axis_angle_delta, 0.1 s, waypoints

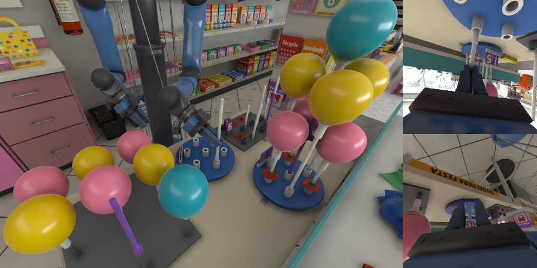R 365 -126 875, 29 50 -82, -87 50 0, 24. L 623 89 909, 63 55 -54, -66 75 0, 8. Base. Camera 1042 -146 1314, -73 30 -62, 37 93 1

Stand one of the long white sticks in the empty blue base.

right position: 0.0 0.0 0.0
left position: -0.1 -0.1 -1.7; rotation: 0.52 0.02 -0.85 0.6; gripper: 0.0
base: 0.0 0.1 0.0
